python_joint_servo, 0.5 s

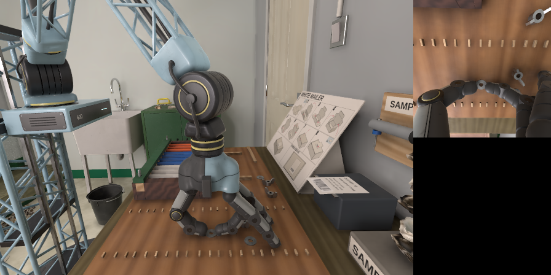R joints 48 50 13 95 -16 36 -20, 609 -449 16, 1 0 -100, 99 -11 1, 14, tips 0 -21 158, 30 118 163, 0 16 160, -30 117 163. Torso joints 566. Camera 595 -820 322, 3 96 -27, 100 -4 -5
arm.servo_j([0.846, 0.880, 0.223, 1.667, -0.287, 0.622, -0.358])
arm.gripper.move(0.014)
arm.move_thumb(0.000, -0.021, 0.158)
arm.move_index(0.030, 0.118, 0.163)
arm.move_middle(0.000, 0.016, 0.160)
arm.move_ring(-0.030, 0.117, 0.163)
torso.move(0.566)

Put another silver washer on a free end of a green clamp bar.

arm.servo_j([0.847, 0.866, 0.224, 1.675, -0.285, 0.632, -0.357])
arm.gripper.move(0.000)
arm.move_thumb(0.000, -0.017, 0.156)
arm.move_index(0.030, 0.107, 0.170)
arm.move_middle(0.000, 0.010, 0.157)
arm.move_ring(-0.030, 0.107, 0.170)
